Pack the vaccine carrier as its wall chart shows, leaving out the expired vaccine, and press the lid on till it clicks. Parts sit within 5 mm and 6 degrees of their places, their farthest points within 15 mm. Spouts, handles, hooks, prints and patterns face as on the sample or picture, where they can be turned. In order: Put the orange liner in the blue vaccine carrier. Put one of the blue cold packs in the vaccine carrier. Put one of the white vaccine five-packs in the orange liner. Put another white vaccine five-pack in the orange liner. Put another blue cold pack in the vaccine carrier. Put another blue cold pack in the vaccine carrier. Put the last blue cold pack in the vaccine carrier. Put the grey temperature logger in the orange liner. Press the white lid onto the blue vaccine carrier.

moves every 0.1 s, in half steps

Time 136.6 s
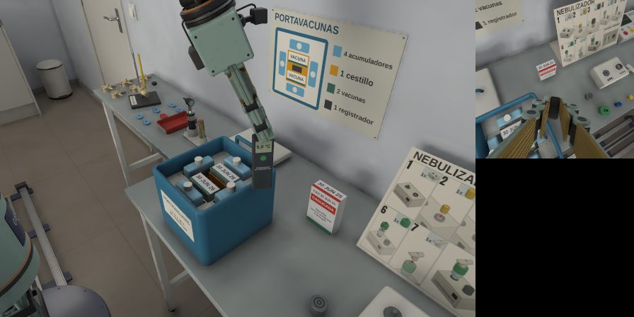C536 R508585390538592503507500400020e387430385

R474494520502532502500
R474494522502534502500
R472494521500534502500
R470496523500534502500
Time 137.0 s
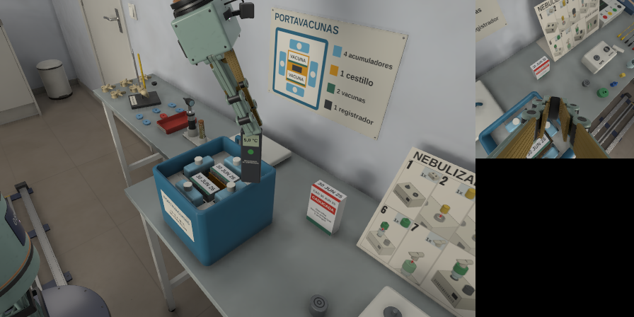C536 R502584395537592493482500402020e383428390

R470496523500536500500
R469496525500536500500
R469496525500536502500
R467498525502538502500
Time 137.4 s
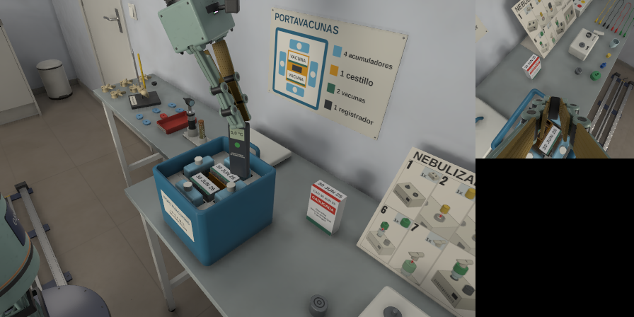C536 R495583400535592483456500410020e379427396

R469500525502538500500
R467502525500536500500
R463502526500536502500
R460506532500534502500
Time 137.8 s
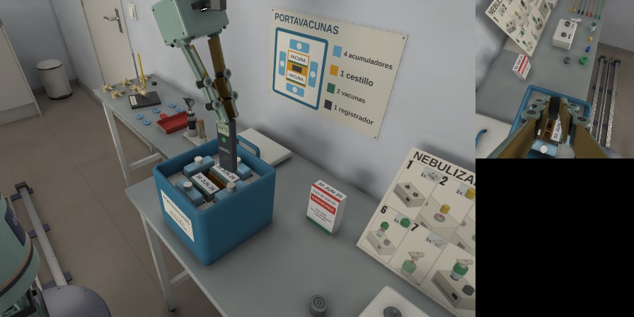C536 R488583406529592474433501426020e378427402

R455508537502530502500
R455512535502522502500
R467514525502512502500
R483514515
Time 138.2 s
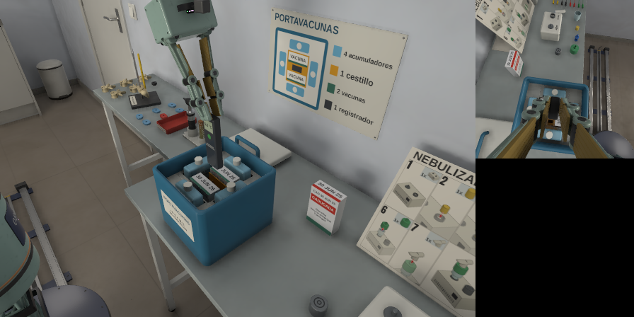C536 R480586413525592471423501436020e377427407

R493508505
hold
hold
hold
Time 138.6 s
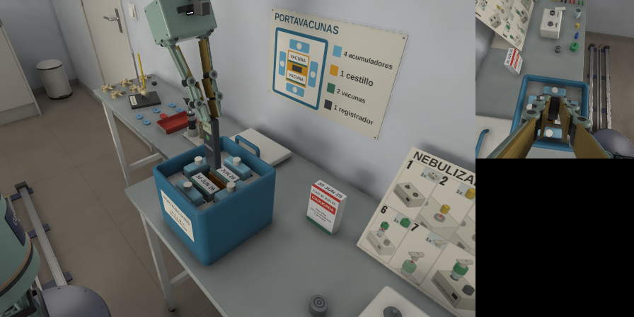C536 R479586413525593471423500436020e378427407

R500516500
R500536500
R502552502498502500500
R500554502
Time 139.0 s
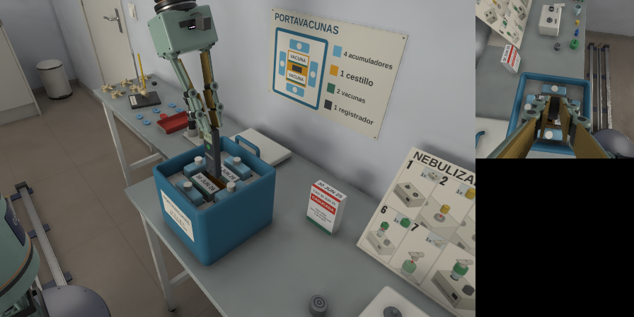C536 R479595413524592470423500437020e382430409

R502550502500500500500
R500542500
R500540500
R498544500
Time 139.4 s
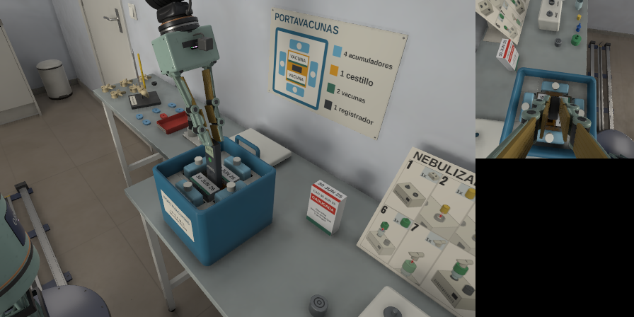C536 R479605413524592470423500437020e390434412

R500558500
R500570500
R500580500
R498580500
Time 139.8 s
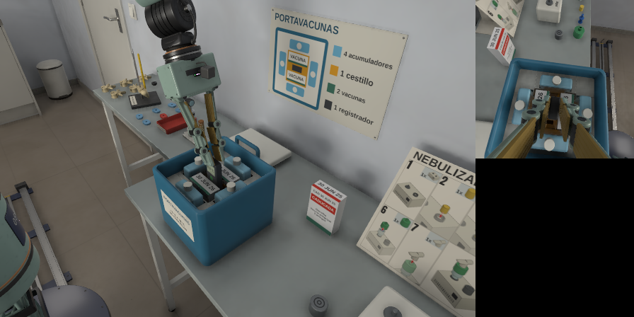C536 R480621413524592470423500437020e400441416

R500566502
R500550502
R498530500
R498516500
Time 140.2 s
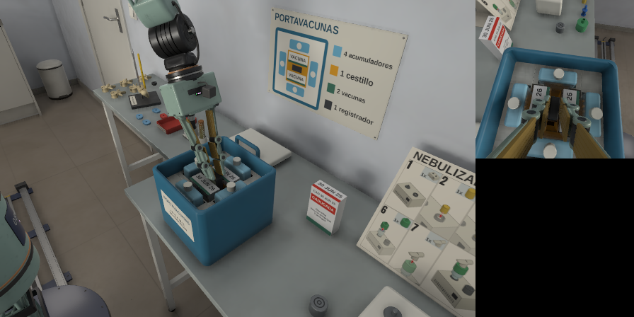C536 R480630413524592470423500436020e409447419

R500506500
R500502500
hold
hold
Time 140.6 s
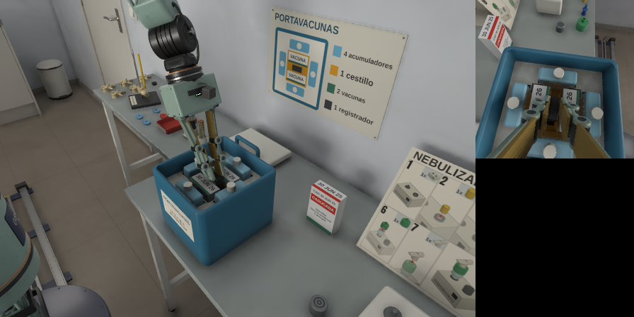C536 R479631413524592470423500436020e409447419

R500502500500500500510
R500502500500500500508
hold
hold
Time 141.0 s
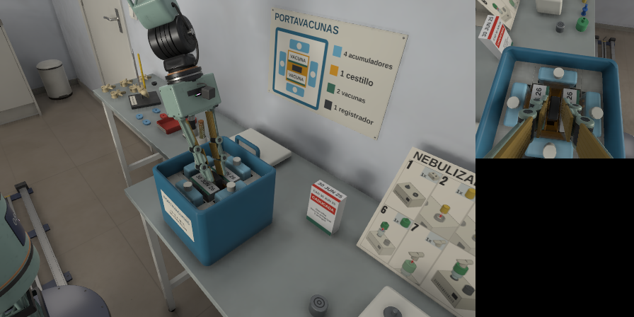C536 R479631413524592471423500436028e409447419

hold
hold
hold
hold
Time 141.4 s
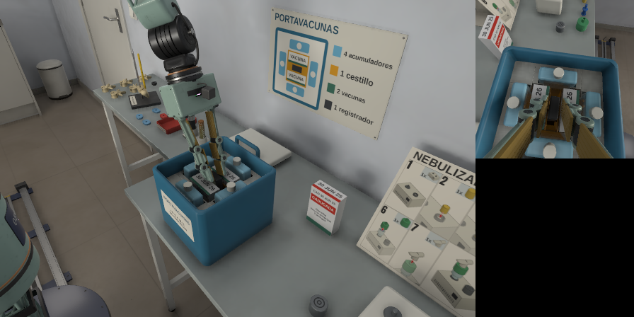C536 R479631413524592471423500436028e409447419

hold
hold
hold
hold
hold
